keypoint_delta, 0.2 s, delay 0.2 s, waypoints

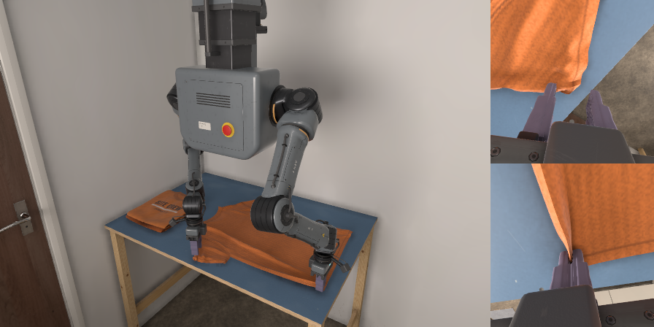R 266 872 965, -1 100 -1, 55 1 84, 3. L -214 832 1150, 0 100 0, -12 0 -99, 40. Base. Camera 892, 0 37 93, 100 1 0

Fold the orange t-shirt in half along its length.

R500501499503500505498499497 L500515499481500506516501496 B500500500
